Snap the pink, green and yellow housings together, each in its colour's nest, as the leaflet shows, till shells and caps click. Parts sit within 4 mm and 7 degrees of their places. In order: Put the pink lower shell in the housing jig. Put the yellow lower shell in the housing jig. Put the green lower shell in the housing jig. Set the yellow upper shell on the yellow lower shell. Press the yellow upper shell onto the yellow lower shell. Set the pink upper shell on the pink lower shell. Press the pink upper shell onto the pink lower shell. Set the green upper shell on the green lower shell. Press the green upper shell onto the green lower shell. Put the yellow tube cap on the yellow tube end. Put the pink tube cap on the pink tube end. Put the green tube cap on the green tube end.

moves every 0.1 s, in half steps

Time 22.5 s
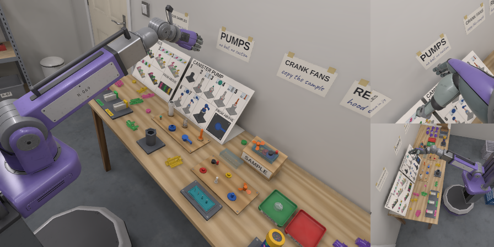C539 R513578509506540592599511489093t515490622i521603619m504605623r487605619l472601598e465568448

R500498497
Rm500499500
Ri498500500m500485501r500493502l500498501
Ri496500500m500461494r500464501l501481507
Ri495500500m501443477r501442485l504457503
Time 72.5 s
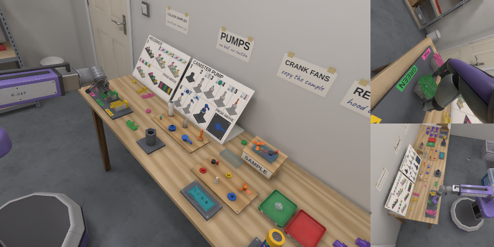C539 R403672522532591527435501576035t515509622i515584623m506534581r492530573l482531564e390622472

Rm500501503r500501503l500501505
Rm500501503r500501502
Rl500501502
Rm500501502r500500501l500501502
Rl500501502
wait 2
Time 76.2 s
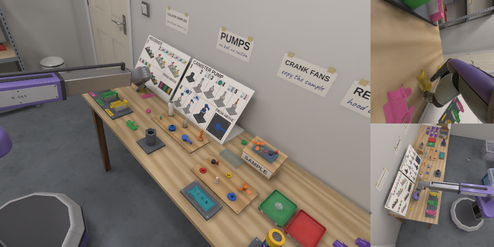C539 R449679558531582548416500554012t515526622i515569623m506536587r491531578l481532571e440632505

Rt500506500i501493499
Ri501496500
Rt500505500i500501500
Rt500504500i500501500
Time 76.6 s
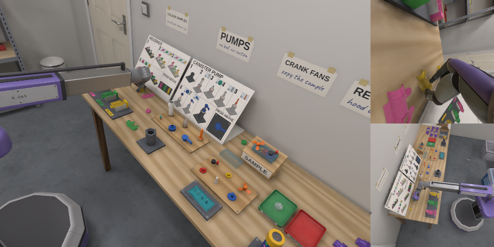C539 R449679558531582548416500554003t515532622i516564623m506536587r491531578l481532571e440632505

Rt500504500i500497500
Rt500504500i500498500
Rt499500500i499504501
Rt500504498i500499500m500500499r500500498l501500499
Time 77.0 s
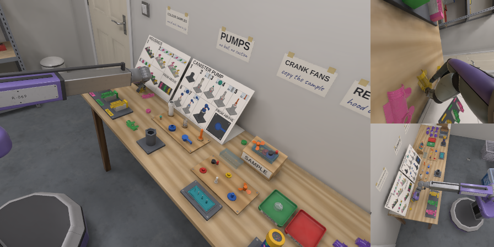C539 R449679558531582548416500554001t515534622i516565623m506536587r491531578l481532571e440632505

Rm500499496r500499496l501500497
Rt501505498i501495499m500498496l502499496
Rm500498496r500499496l501499496
Rt500504499m500499496r500499496l501500497
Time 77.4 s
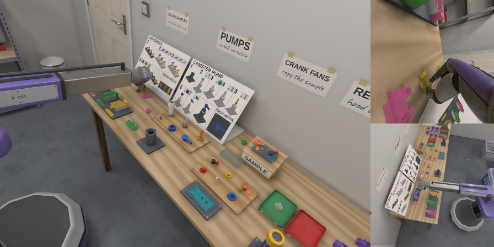C539 R449679558531582548416500554000t515536621i516564622m506534583r492531575l483531566e440632505

Rr500499496l501500498
Rm500500497r500499496
hold
R499488499
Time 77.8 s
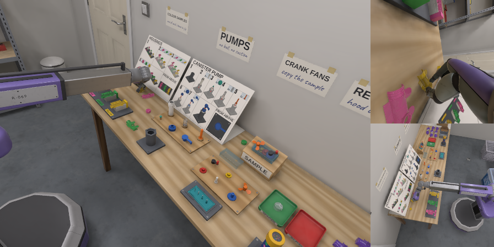C539 R449679558531582548416500554000t515536621i516564622m507534579r492529571l483531564e440632505

R500476497
R498460493
R495450485501502501500
R487444461501508501500
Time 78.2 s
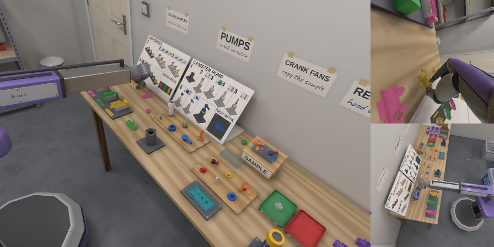C539 R449672557531582548416500555000t515536621i516564622m507534579r492529571l483531564e439627504

R478448435500514503500t501505499m500499499l501500500
R472454418500518503500r500500498
R470464414501518501500i500495499m500499499r500500497l501500499
R471472409500518500500t501506498i500494499m500500498
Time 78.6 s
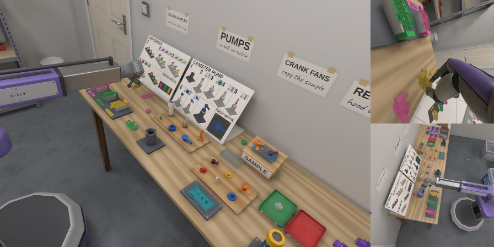C539 R444663542536582545423499564000t515537622i516565622m507533578r492529570l483531563e430619489

R470476408499518501500i501493499m500500497r500500497l501500498
R470482411500518503500t501507498i501493499m500500497r500500496
R471488412501518501500m500499497l501500498
R473494425501516501500r499500497
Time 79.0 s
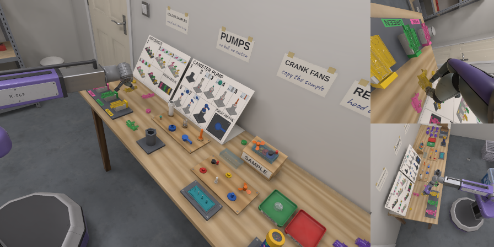C539 R438660524540582540432497573000t515537622i516564622m507533574r492529567l483531560e418616470

R481498443499512501500
R488500468499506501500
hold
hold
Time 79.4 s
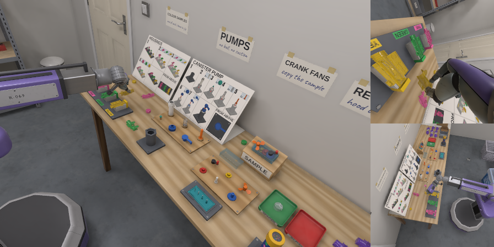C539 R435660516542582538436497577000t515537622i516563622m507533573r492529567l483531559e414616463

hold
B496501500
B485504500
B473508500
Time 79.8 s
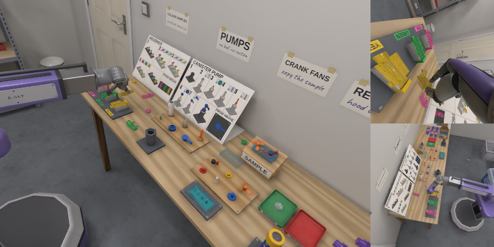C539 R434660514542583538436497577000t515537622i516563622m507533573r492529567l483531559e412616462

B470509500
B478506500
hold
hold
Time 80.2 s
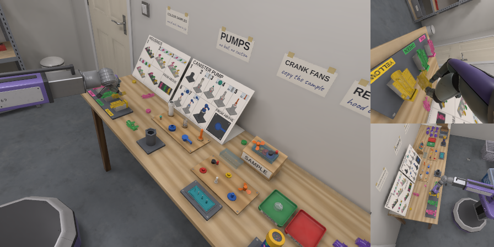C539 R426659507542582538436497577000t515537622i516563622m507533573r492529567l483530559e405616455

hold
hold
hold
hold
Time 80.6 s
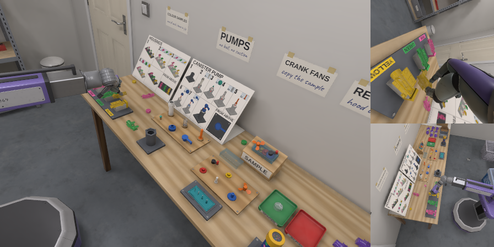C539 R427660508542582538436497577000t515537622i516563622m507533573r492529567l483530559e405616455

hold
R497506473499500499500
R492514449
R492518449499502499500
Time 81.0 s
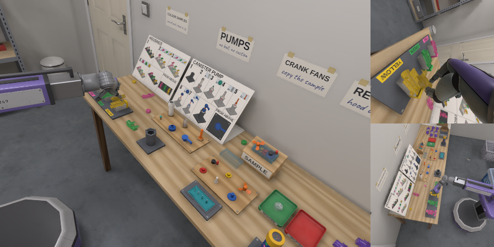C539 R426662501542582538436498577000t515537622i516563622m507533573r492529567l483530559e404617451

R496518469
R499522486
R498522496
R499518499
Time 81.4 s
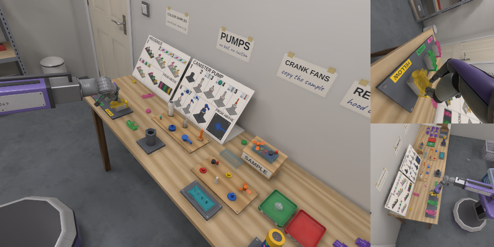C539 R425666499543582537437498577000t515537622i516563622m507533573r492529567l483530559e403621448

R499510499
R499506499
R500504500t500506498i500496499r500500498
Rt500502499i500499500r500500499l501500500
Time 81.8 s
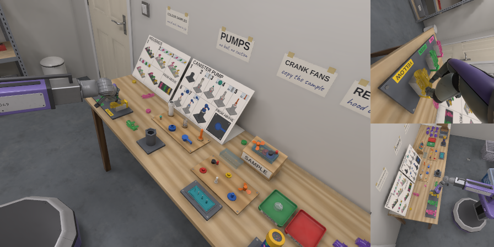C539 R425668499543582537437499577000t515536622i516563622m507533573r492529566l483530559e402622448

Rt500499500i500501500r500500501l500500501
Rr499500500l500500501
Rt500499500i500501500l501500500
Rt500499500i500501500r500500499l501500500
Rt500497500i499503500
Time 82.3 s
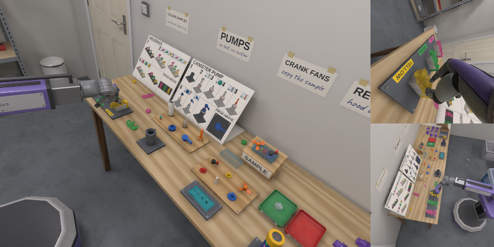C539 R425668499543582537437499577000t515534622i515565623m507533573r492529567l483530559e403622448

Rt500492500i499506500m500501503r500500503l500500502
Rt500489500i500508500m500500506l500500505
Ri500505500m500500507l500501508
Ri500502500m500500506r500501503l500501505
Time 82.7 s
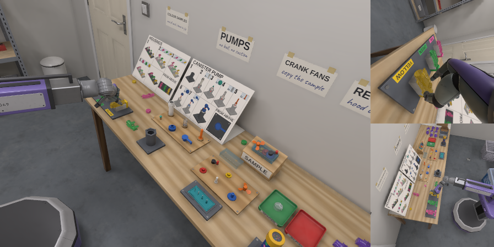C539 R425668499543582537437499577013t515524622i515572623m507533580r492529571l482530565e403622448

Rm500501503r500501503l500501503
Rm500501503r500501503l501501502
Rm500501503r499501503l501501502
R497498497499500501500m500501503r499501503l500501502
R487496488492498509500m500501502r500501503l500501502
R475496480485498516500m499501502l500501502
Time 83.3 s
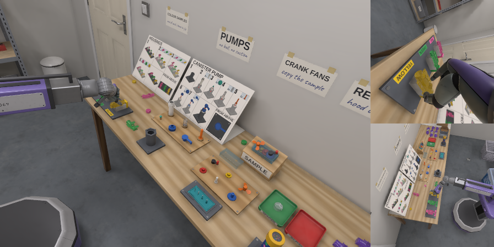C539 R424668498541584535436499577015t515523622i515572623m507534585r491531577l482532568e403622448

R468496476479498524500m499501501r500500501l500501502
R465500476476498527500m500502501l500500502
R474508482480498522500
R485516489488498513500m500501501
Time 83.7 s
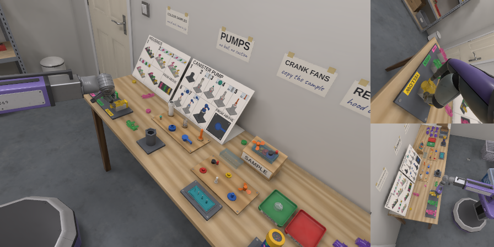C539 R417668493526594523435500576016t515523622i515572623m506536586r491531578l482532570e404619450

R494516495493498507500
R500510497497500503500
hold
hold
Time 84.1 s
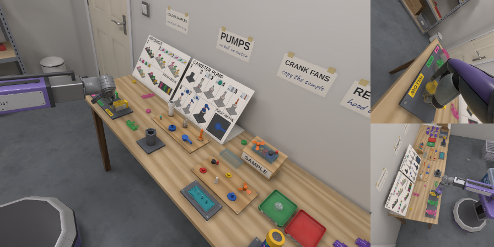C539 R417671493523595520435500576016t515523622i515572623m506536587r491531578l482532570e405620450

Rt500502500i500496500
Rt500505500i500493500
Rt500505500i500493499
Rt500505500i501494499
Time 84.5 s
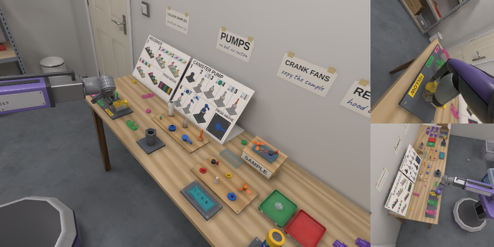C539 R417671493523595520435500576008t515527622i515565623m506536587r491531578l482532570e405620450

Rt500504500
Rt500501499i500503500
Rt500505498i500499500m500499498r500500498l501500499
Rt501506498i501495500m500498496r500499496l502499496
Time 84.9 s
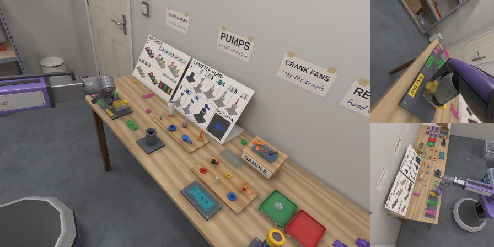C539 R417671493523595520435500576006t515530621i516566623m506536586r491531578l482532570e405620450

Rm500498496
Rt500506499m500498496r500499496l502499496
Rt500507499i500493499m500498496r500499496l501499496
Rt500508499m501499496r500499496l501499496
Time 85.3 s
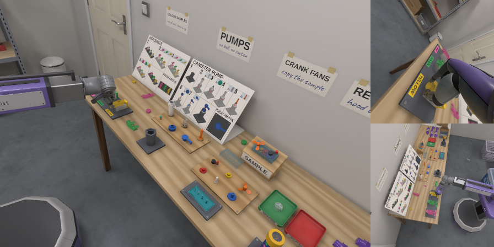C539 R417671493523595520435500576004t515530622i516565623m506533581r492530573l483530564e405620450

Rt501509498m501499496r500499496l501500497
Rm500499496r500499496l501500498
Rt500504499i500497500m500499499r500500499l500501500
Rt500499500i500499500m500500502r500501502l500500502
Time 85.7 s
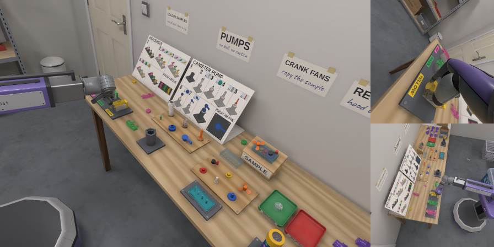C539 R417671493523595520435500576004t515530622i515565623m507532577r492529571l483531561e405620450

Ri500501500m500501503l500500502
Rt500499500r500500501
Ri500501500
Rt500499500i500501500
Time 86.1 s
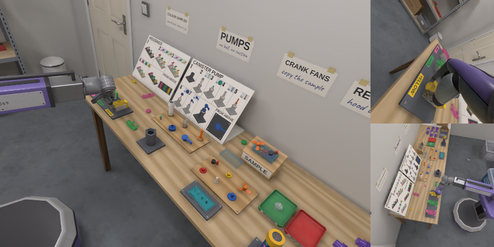C539 R417671493523595520435500576007t515528622i515566623m507533580r492530572l483530563e405620450

Rt500496499i499504500
Rt500496500
Rt500498500i500503500m500501502r500501502l500500503
Rm500501503r500501503l499501505
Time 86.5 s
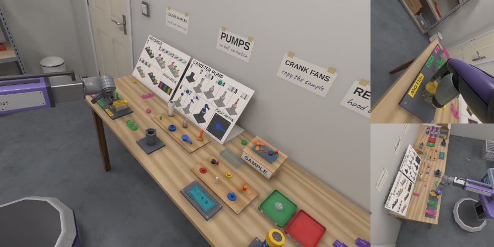C539 R417671493523595520435500576012t515524622i515569623m507534580r492530573l483530563e405620450

R499492499l499501505
R499482499m499501503r499501503l499502504
R501472501t500505500i500494499m499502504l500502504
R503468506t501506500i501492499l500501503
